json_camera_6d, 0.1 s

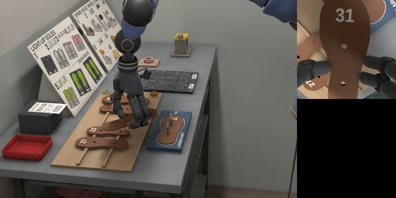R -62 72 1541, -1 91 42, 59 35 -73, 49, tips 0 -37 161, 15 36 161, -15 33 160. Camera 789, -3 -91 -41
{"arm": {"position": [-0.062, 0.072, 1.541], "rotation": [0.807, -0.244, 0.538, 0.591, 0.346, -0.729], "gripper": 0.049, "thumb": [0.000, -0.037, 0.161], "index": [0.015, 0.036, 0.161], "middle": [-0.015, 0.033, 0.160]}}

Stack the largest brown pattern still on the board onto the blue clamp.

{"arm": {"position": [-0.024, 0.062, 1.564], "rotation": [0.648, -0.315, 0.694, 0.762, 0.275, -0.586], "gripper": 0.034, "thumb": [0.000, -0.031, 0.159], "index": [0.015, 0.029, 0.159], "middle": [-0.015, 0.030, 0.159]}}
